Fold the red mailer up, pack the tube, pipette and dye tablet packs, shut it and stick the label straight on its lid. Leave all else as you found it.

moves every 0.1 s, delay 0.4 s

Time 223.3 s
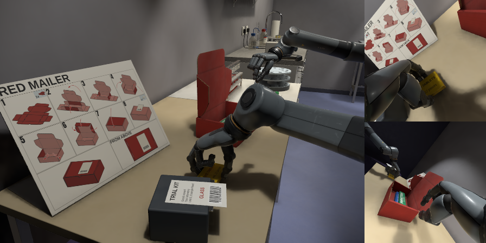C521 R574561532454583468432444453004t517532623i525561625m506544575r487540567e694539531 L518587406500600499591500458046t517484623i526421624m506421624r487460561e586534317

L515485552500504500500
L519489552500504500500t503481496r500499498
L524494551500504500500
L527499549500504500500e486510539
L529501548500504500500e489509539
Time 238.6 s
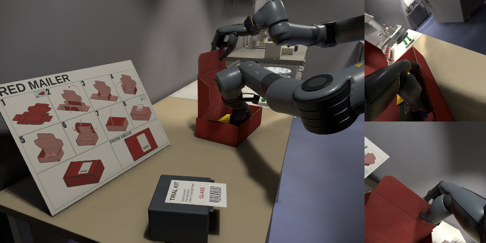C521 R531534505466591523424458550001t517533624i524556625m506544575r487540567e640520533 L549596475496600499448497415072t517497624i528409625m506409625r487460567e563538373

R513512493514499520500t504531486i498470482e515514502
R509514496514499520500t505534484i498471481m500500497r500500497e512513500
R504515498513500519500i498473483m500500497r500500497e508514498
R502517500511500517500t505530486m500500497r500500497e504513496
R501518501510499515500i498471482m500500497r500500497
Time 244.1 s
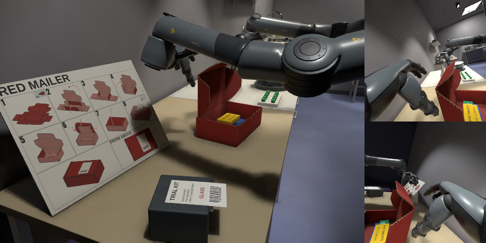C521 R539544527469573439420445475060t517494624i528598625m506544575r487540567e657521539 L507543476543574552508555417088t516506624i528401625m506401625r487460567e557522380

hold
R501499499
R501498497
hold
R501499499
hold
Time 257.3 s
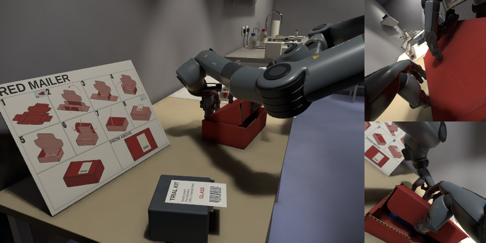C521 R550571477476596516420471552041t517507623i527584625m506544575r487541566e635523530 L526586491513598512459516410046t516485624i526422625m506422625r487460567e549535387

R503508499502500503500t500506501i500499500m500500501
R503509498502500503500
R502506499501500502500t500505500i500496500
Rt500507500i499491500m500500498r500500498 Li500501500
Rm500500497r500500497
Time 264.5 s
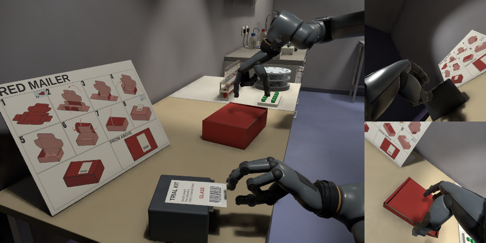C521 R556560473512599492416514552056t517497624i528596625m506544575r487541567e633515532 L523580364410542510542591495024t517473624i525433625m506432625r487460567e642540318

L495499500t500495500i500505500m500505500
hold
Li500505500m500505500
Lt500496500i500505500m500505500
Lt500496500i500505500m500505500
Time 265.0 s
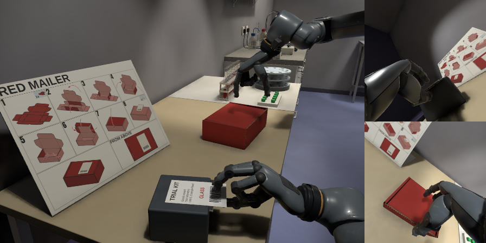C521 R556560473512599492416514553056t517497624i528596625m506544575r487541567e633515532 L519581365410542510542591495022t517472624i525434625m506434625r487460567e638543318

Lt500496500i499505500m500505500
Lt500496500i499506500m500505500
Lt500496500i499506500m500505500
Lt500496500i500505500m500506500
Li500502500
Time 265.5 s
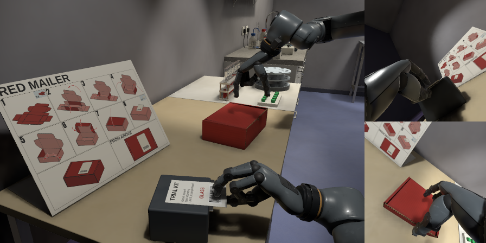C521 R556560473512599492416514552056t517497624i528596625m506544575r487541567e633515532 L519581365410542510542591495007t517466624i524442625m506442625r487460567e638543318

Lt501494498i500504498m500503498
Lt501488495i499507496m500505496r500500497
Lt502484494i499509496m500507495
Lr500500497
Lt502487495r500500497
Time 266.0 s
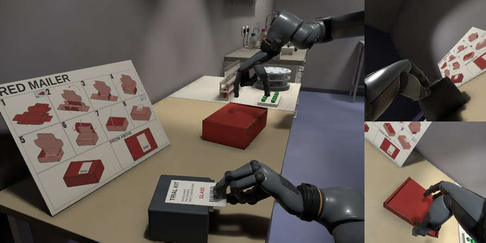C521 R556560473512599492416514552056t517497624i528596625m506544575r487541567e633515531 L519580365410542510542591495000t517463624i524446625m506446626r487460567e638543318

Lr500500497
R501501507500494502500 L501499500r500500497
R503502517500486505500i500501500 L502496500r500500497
R505504525499481507500t500504500i500496500 L503493500
R505503527499479507500 L504491500r500499498
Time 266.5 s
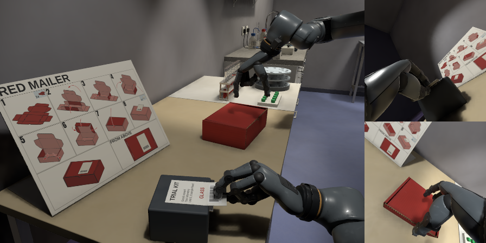C521 R556560473512599492416514552056t517497624i528596625m506544575r487541567e633515532 L518580365410542510542591495000t517460623i524447625m506446624r487460562e638543318

R506503526499478507500t500509500i499491500 L506484500
R505503526499478508500t500510500i499490500 L507475500
R504504526499479508500t500510500i499490500 L506470500i499509497r500499499
R504505527499479507500t500510500i499490500 L506469500
R505505527499479506500t500509500i499489500e530484507 L506469500
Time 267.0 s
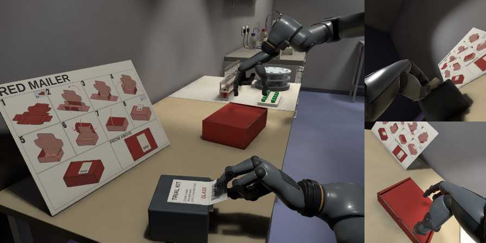C521 R557562485503600494402504521049t517502624i528591625m506544575r487541567e651515541 L520576365410542510542591495000t517459622i524447625m506447624r487459558e640540317

R505504527499479507500t500508500i499488500 L506468500
R504503527499479507500t500507500i499494500 L507476514500501501500
R504504526499478507500t500499500 L508489536500503501500e504515509
R503504527499479507500t500503499i499493498m500500499r500500499 L508497551500505500500e500528516
R503504528499479507500t500502500i500498500m500500501r500499500 L508499556500506500500
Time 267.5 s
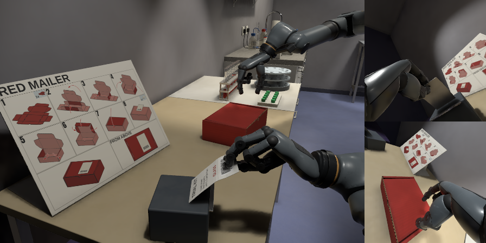C521 R559564499492599492402491481025t517517624i526573625m506544575r487541567e669509545 L523560364410543510542590495000t517460622i524448625m506447624r487458557e647533315

R503504527499478507500t500505500 L508499556500506500500
R504504526499478507500t500504500i500498500m500500501r500499500 L508499555500506500500
R503502518499483506500i500501500r500501500 L508499555500506500500e495532527
Rt500501500r500501500 L508499555500506500500
L509499555500506500500
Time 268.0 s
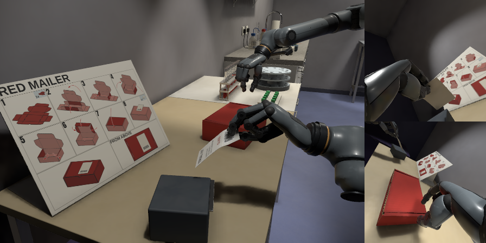C521 R561566514483598486419479446018t517521624i525568625m506544575r487540567e673505546 L527556390411542517541591492000t517460622i524448625m506448624r487458557e647546323

R501501499 L509499554500506500500
L508499554500505500500e494525537
L508499555500506500500e489523534
L508499556501506500500t501489496i499509496r500499499e477519525
L508500555500506500500e471517522
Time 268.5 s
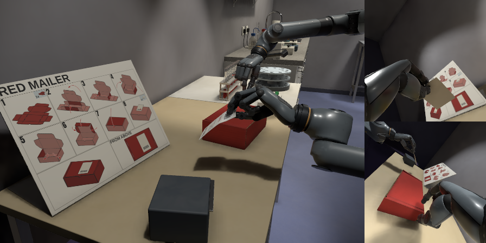C521 R561567519480597483429474435016t517523624i526569625m506544575r487541567e673509545 L532556420413542525540591488000t517460622i524448625m506447624r487458557e643562340

L510500554500506499500e468515521
L514502553500505499500e467513520
L519504551500505500500e468510519
L524506549500506500500e473507519
L527508548500506500500e475506520
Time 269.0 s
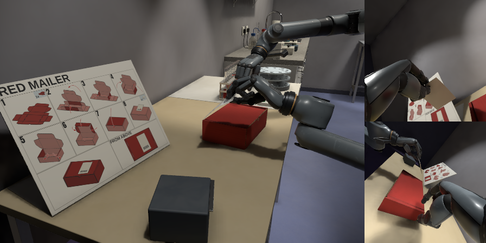C521 R562567519481597483429474435016t517523624i526569625m506544575r487541567e673509545 L536555450416542534539591484000t517460622i524448625m506447624r486457556e632573355

R500499500 L529509546500505500500e474504522
L525508538500504500500e474503519
L516505526500503499500e478501513
L509503514499503499500e485500507
L504501505
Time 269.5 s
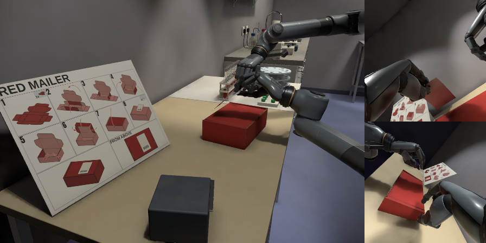C521 R562567519481597483429474435016t517523624i526569625m506544575r487541567e673509545 L550559477419542542537591481000t517460622i524448625m506447624r486457556e616577366

hold
L500499500
hold
hold
hold
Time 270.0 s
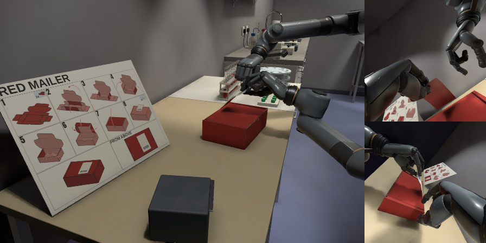C521 R562567519481597483429474435016t517523624i526569625m506544575r487541567e673509545 L555560485421542544537591479000t517460622i524448625m506447624r486457556e610577370

hold
R501500500
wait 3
L499504499
L499508498
L499509498
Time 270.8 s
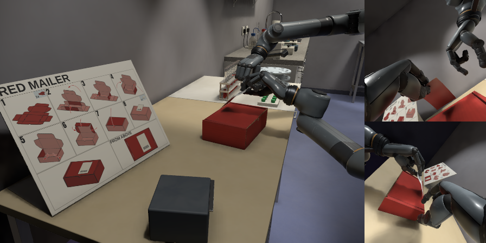C521 R562567519481597483429474435016t517523624i526569625m506544575r487541567e673509545 L554560485421543544537591479000t517460622i524448625m506447624r486457556e610577370

L499508499500501500500
L500508500
L502509499
L504510497
R500500500 L506511496
L507512496499500498500
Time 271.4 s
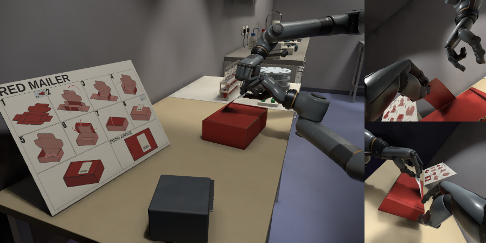C521 R562567519481597483429474435016t517523624i526569625m506544575r487541567e673509545 L554564484421542545537591479000t517460622i524448625m506447624r486457556e608577368

L506513496498500496500
L505512496496500494500
L504511497495500492500
L503508498496500493500
L502505499497500495500
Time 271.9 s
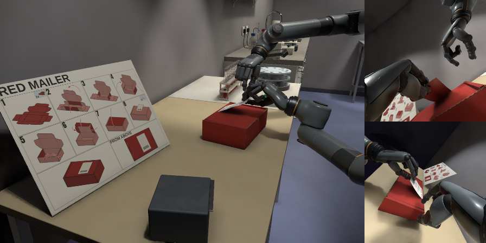C521 R562567519481597483429474435016t517523624i526569625m506544575r487541567e673509545 L557570483422544545538590478000t517460622i524448625m506447624r486457556e610576366

hold
L501501500
Lt501490497
hold
L500499500
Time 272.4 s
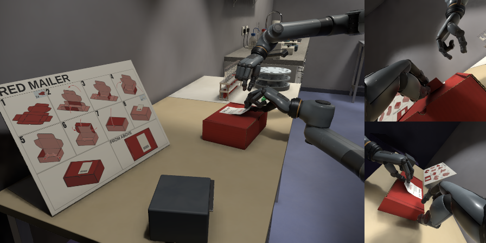C521 R562567519481597483429474435016t517523624i526569625m506544575r487541567e673509545 L558575482428556541548583472000t517460622i524448625m506447624r486457556e615577366

L496494502501500502500
L492488504503500504500
L491485506503500505500
L491485506503500505500
L490484505503501505500
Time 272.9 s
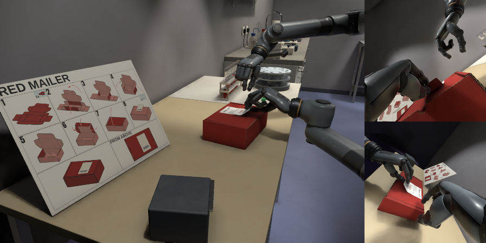C521 R562567519481597483429474435016t517523624i526569625m506544575r487541567e673509545 L558575482428555541548583472000t517460623i524448624m506448624r486457556e615577366

L491485505503501505500
L493489504503501504500
L495494503502500503500
L498501501
L501506499
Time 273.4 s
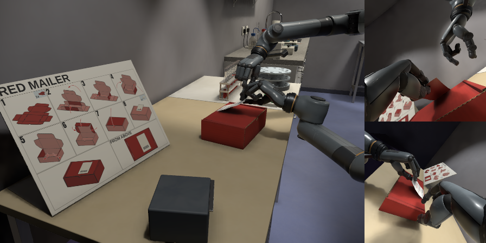C521 R562567519481597483429474435016t517523624i526569625m506544575r487541567e673509545 L553566485423546545540589476000t517460623i524448624m506448624r486457556e609577369

L504510497
L507512496
L507512496499500498500
L506512496497500496500t502489496i499509496m500505498
L505512497496500494500
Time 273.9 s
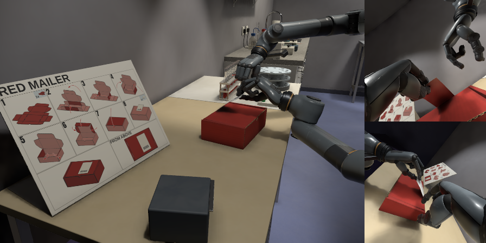C521 R562567519481597483429474435016t517523624i526569625m506544575r487541567e673509545 L552566486422542546536591478000t517460623i524448624m506448624r486457556e607576369

L504511498496500493500
L503509498496500493500
L502506498497500494500
L501503499
hold
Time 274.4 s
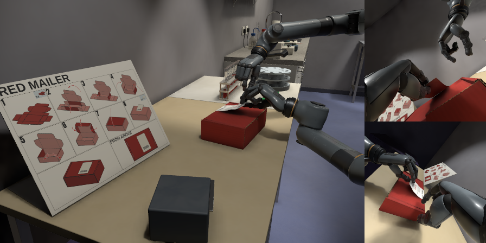C521 R562567519481597483429474435016t517523624i526569625m506544575r487541567e673509545 L555573484425549544542587475000t517460623i524448624m506447624r486457556e611577367

hold
L499494501502500504500
L497488502504500508500
L495486503505500508500
L494486503504500506500
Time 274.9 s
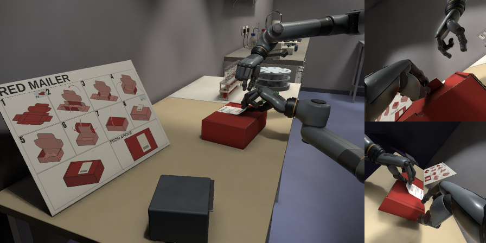C521 R562567519481597483429474435016t517523624i526569625m506544575r487541567e673509545 L556575483428556542548583472000t517460623i524448624m506447624r486457556e613577367

L494484503503500505500
L494484504
L496485503
L498487502500500501500
L503492499500499501500
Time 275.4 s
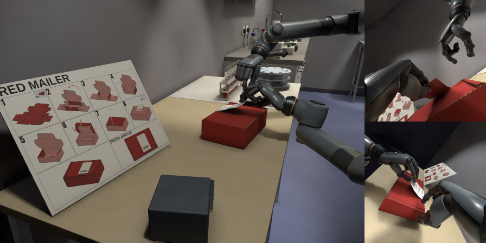C521 R562567519481597483429474435016t517523624i526569625m506544575r487541567e673509545 L554568485423544546538590477000t517460623i524448624m506447624r486457556e608576368

L507497497500498500500
L507500497
L504500498
hold
hold
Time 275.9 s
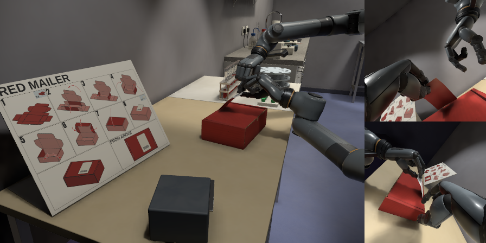C521 R562567519481597483429474435016t517523624i526569625m506544575r487541567e673509545 L553562485421542545536591479000t517460623i524448624m506447624r486457556e609577370

hold
L499502500500498500500
L499504500500497500500
L499506501
L500507500
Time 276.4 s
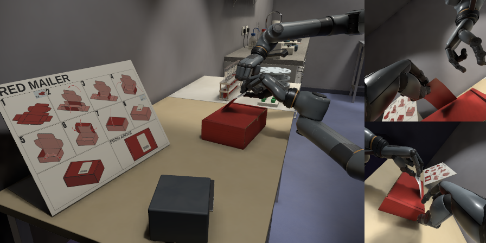C521 R562567519481597483429474435016t517523624i526569625m506544575r487541567e673509545 L554562485421543544537591479000t517460623i524448624m506447624r486457556e609577369

L502508498
L504510497
L506511496500500499500
L506512496499500498500
L506512496498500496500
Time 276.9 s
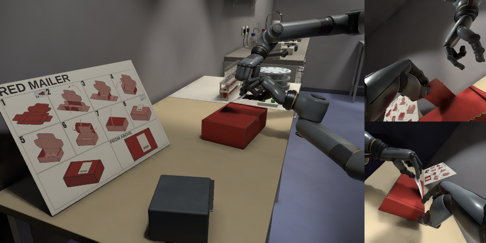C521 R562567519481597483429474435016t517523624i526569625m506544575r487541567e673509545 L554565485420542542537591480000t517460623i524448624m506447624r486457556e609577370

L505512496497500494500
L504511497496500492500
L504510498495500492500
L502506499497500495500e504500500
Lt502490496m500506496
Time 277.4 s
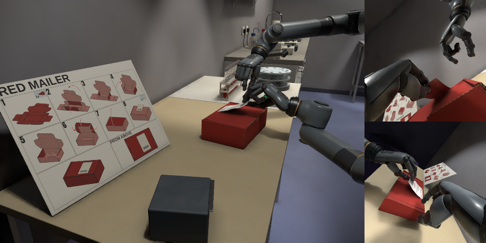C521 R562567519481597483429474435016t517523624i526569625m506544575r487541567e673509545 L557571483422547542541588478000t517460623i524448624m506447624r486457556e612577368

L500500500
hold
R498500497500499499500
R486501486503498497500
R473501473506497494500
